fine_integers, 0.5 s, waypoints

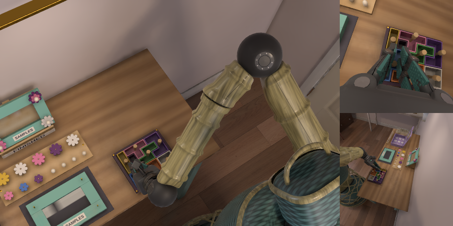R 419 284 62, 62 10 -78, 16 -99 0, 12. Camera 19 475 1532, 34 -23 -91, -37 -92 10
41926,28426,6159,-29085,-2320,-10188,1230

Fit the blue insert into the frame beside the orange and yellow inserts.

41984,28397,6040,-29020,-2279,-10151,2648
